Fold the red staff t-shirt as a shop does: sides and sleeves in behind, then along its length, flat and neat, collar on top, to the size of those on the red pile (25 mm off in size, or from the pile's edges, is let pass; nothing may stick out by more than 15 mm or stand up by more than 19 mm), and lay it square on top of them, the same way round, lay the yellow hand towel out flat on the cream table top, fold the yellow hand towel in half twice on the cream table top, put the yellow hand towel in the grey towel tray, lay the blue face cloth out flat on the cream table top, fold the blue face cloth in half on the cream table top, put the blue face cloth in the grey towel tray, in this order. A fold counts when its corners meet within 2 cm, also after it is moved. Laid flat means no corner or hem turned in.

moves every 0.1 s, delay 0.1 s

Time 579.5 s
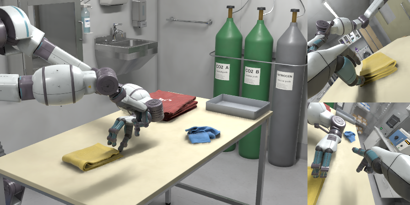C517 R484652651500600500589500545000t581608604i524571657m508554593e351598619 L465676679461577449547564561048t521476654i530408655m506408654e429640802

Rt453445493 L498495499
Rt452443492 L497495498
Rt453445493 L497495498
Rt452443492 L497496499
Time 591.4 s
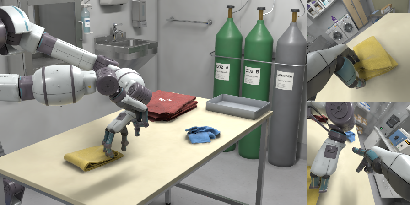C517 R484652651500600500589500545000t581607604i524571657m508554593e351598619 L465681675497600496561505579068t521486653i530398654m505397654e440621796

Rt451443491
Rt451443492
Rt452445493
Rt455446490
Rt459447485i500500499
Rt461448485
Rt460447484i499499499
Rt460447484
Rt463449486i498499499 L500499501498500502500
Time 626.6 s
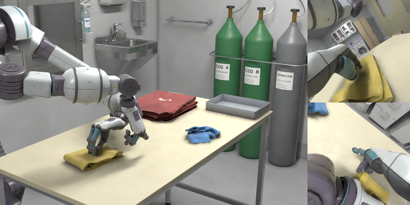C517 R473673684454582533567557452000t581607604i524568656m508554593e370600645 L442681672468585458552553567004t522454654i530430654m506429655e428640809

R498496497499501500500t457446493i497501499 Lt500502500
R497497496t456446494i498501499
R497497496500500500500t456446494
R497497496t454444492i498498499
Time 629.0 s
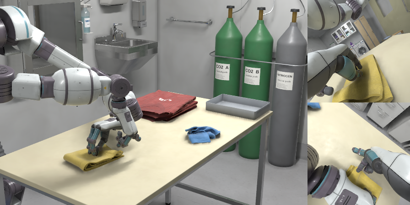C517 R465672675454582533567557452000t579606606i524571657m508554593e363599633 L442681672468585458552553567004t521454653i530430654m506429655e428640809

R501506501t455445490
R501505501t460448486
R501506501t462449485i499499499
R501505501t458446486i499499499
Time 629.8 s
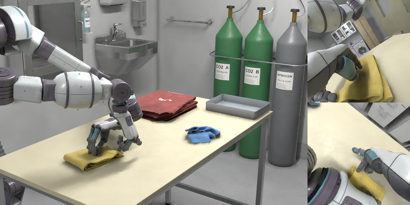C517 R466677676454582533567557452000t581607604i524571656m508554593e364602635 L442681672468585458552553567004t521454653i530430654m506429655e428640809

R501505502t452446495i499498499
R501506501t453448496i499498499
R501506501t455450494i500497499e502499502
R501505502t457451489 Lt501501500
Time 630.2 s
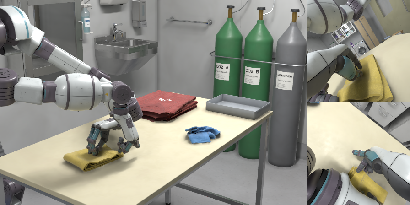C517 R466680676454582533567557452000t574604612i524570656m508554593e364603637 L442681672468585458552553567004t521454653i530430654m506429655e428640809

R501502501t459453490i500496499
R500503500t459453489
Rt460454489
R500501500t458452488i501494498
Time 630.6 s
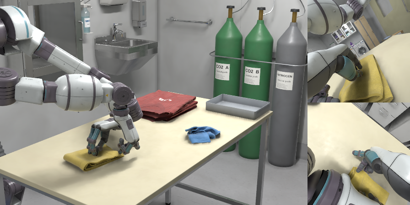C517 R467680677454582533567557452000t573604612i524570656m508554593e364603637 L442681672468585458552553567004t522454653i530430654m506429655e428640809

Rt457453489i501492498
Rt457452488i502491498
Rt460454488i502490497 Lt500502501
R501498500t460455489i502489497
R501496500t460455489i501494498
R502494500500500501500t458453488i500497499
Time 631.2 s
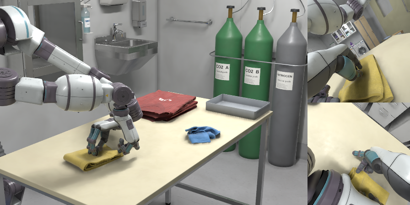C517 R467680677454582533567557452000t573603613i525565655m508554593e365603637 L442681672468585458552553567004t521454653i530430654m506429655e428640809

R502493500t459454490i501495499
R502492499t458453488
R503492498t460455490i501492498
R504492496t460455490
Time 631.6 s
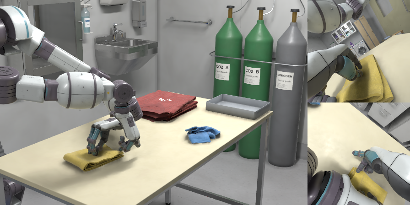C517 R467677677453582533566557452000t573603613i524568656m508554593e365601638 L442681672468585458552553567004t521454653i530430654m506429655e428640809

R505492493t459453488
R507493489t461454489i500492498
R508493486t462455489i499492498
R508493486t462454490
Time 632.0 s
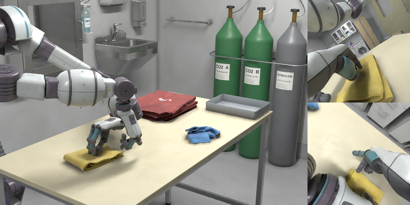C517 R470674674453582533566557452000t574604612i524568656m508554593e366599638 L442681672468585458552553567004t521454653i530430654m506429655e428640809

R507494486t461452488i498493498
R505496489t463453490i497493498
R504498492t464453489
R502499496t461451490i496493497
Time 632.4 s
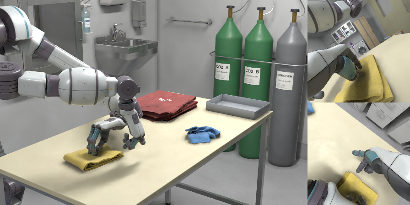C517 R473671668453582533566557452000t576605610i524568656m508554593e368598640 L442681672468585458552553567004t521454653i530430654m506429655e428640809

Rt457449495i495497498
Rt458449497i495496498
Rt459449497i495497498
Rt459448496i495498498
Rt457446494 L500499500t500506500i500496500m500496500
Rt457446494i495499498 L500496500500500499500t500511500i500493500m500493500
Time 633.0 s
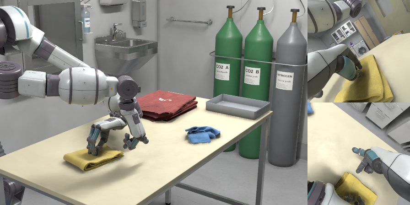C517 R473671667453582533566557452000t581607604i525566655m508554593e368598640 L442681672468585458552553567004t521454653i530430654m506429655e428640809

Rt458447495i496499499 L499492500501500498500t500515500i500490500m500490500
Rt456445493i496500499 L499489500502500498500t500518500i500489500m500490500
Rt457447494 L499487500503500498500t500518500i500489500m500489500
Rt455445493i497500499 L498487500503501498500t500517499i500490500m500490500
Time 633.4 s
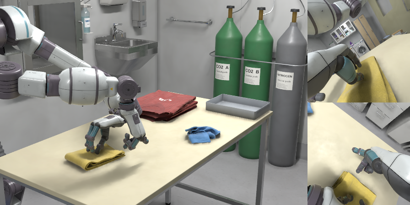C517 R473671667453582533566557452000t581607604i525566655m508554593e368597640 L442678672469586459553551568028t521468653i530419654m506419655e429639810

Rt455444493 L498488499504501497500t500504500
Rt456446494i497501499 L497489498504500497500t500496500
Rt456446494i498501499 L494490496504500496500
Rt456445493 L492490494505500496500
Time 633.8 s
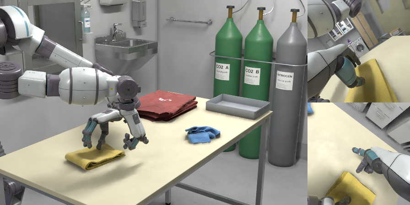C517 R473671667453582533566557452000t581607604i525567656m508554593e368597640 L441673672473589464555545571049t521479653i530410654m506409655e431634810

Rt456445493i498501499 L490490492506500495500e510485494
Rt454444492 L489491491507500495500
Rt453444492i498501499 L489491490506500495500
Rt455446494i499501499 L489492490506500495500
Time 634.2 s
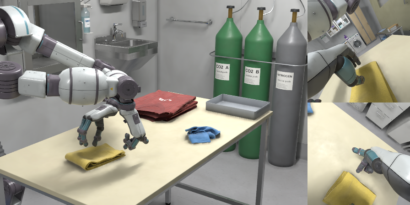C517 R473671667453582533566557452000t581607604i524568656m508554593e368597640 L437669669479594473558534574046t522476653i530409654m506409655e435629807

Rt455445493i499501499 L490493491506500496500
Rt455445493i499501500 L491494492505500496500
Rt453443492 L493496494503500497500
Rt452443492i499502500 L495496495502500498500
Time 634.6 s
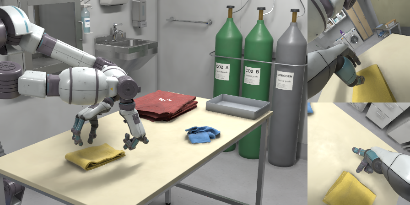C517 R473671667453582533566557452000t581607604i524568656m508554593e368598640 L433666665486597481560524577046t522475653i530409654m506409655e438625802

Rt454445493
Rt454445493 L499499499
Rt454445493 L500500500
Rt452443492
Rt453444492i500502500
R500500501t453445493 L501500502
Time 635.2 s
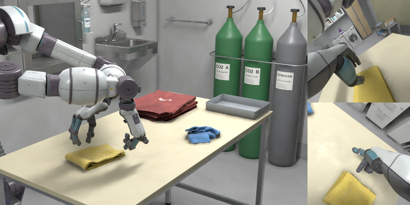C517 R473671667453582533566557452000t581607604i524569656m508554593e368598640 L432665664487598483560521577046t522475653i530409654m506409655e438624801

R501500503t453445492 L503500506499500501500
R501500506501499500500t453445493 L507501512498500502500
R502500510t453445493 L510502518497500503500
R502500513t451443491 L512502522496500504500e496501523
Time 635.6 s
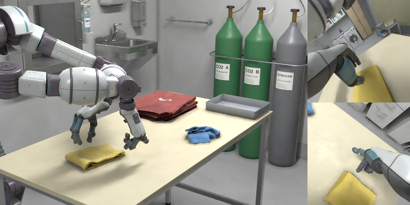C517 R473671668453582533567557452000t581607604i524570656m508554593e368598641 L433665666486597481560523577046t522475653i530409654m506409655e438624803

R502500515t453445493e504497506 L513501523496500504500
R501501515t453445493e504497505 L513502523496500504500
R501500514t453445493 L512502520496500503500
R500502513t453445493 L510505517497500503500
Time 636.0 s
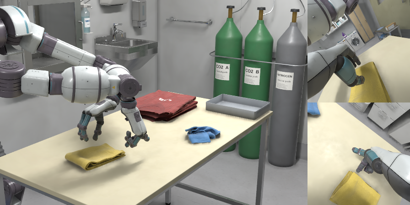C517 R474671674453582533567558453000t581607604i524570656m508554593e370597643 L438665676481595475558531575046t522475653i530409654m506409655e436625813

R500500511t451443491 L509503514497500502500
R498501509t452445493 L508505514498500502500
R497503508t453445493 L509506513498500502500
R496506508t453444489 L508506512498500502500
